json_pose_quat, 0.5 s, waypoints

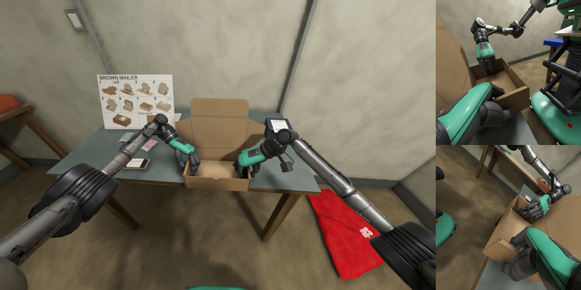R 498 -84 829, 0 3 -100, 6 100 3, 6, tips 15 29 124, 21 49 123, 4 50 124, -12 50 122, -28 91 109. L 510 148 835, -48 -7 -88, 9 99 -12, 6, tips 16 -46 123, 20 -67 125, 4 -68 125, -12 -65 121, -27 -68 109. Base. Camera 145 4 1299, 75 4 -66, 4 -100 -1
{"right": {"position": [0.498, -0.084, 0.829], "rotation": [0.001, -0.031, -0.999, -0.013], "gripper": 0.006, "thumb": [0.015, 0.029, 0.124], "index": [0.021, 0.049, 0.123], "middle": [0.004, 0.050, 0.124], "ring": [-0.012, 0.050, 0.122], "little": [-0.028, 0.091, 0.109]}, "left": {"position": [0.510, 0.148, 0.835], "rotation": [0.244, -0.056, -0.967, 0.048], "gripper": 0.006, "thumb": [0.016, -0.046, 0.123], "index": [0.020, -0.067, 0.125], "middle": [0.004, -0.068, 0.125], "ring": [-0.012, -0.065, 0.121], "little": [-0.027, -0.068, 0.109]}, "base": [0.000, 0.000, 0.000]}

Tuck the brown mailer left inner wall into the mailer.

{"right": {"position": [0.501, -0.084, 0.827], "rotation": [0.001, -0.034, -0.999, -0.013], "gripper": 0.000, "thumb": [0.016, 0.041, 0.121], "index": [0.021, 0.048, 0.123], "middle": [0.004, 0.049, 0.123], "ring": [-0.012, 0.046, 0.120]}, "left": {"position": [0.511, 0.147, 0.834], "rotation": [0.248, -0.059, -0.966, 0.045], "gripper": 0.000, "thumb": [0.019, -0.056, 0.119], "index": [0.021, -0.062, 0.124], "little": [-0.027, -0.067, 0.109]}, "base": [0.004, 0.000, 0.000]}
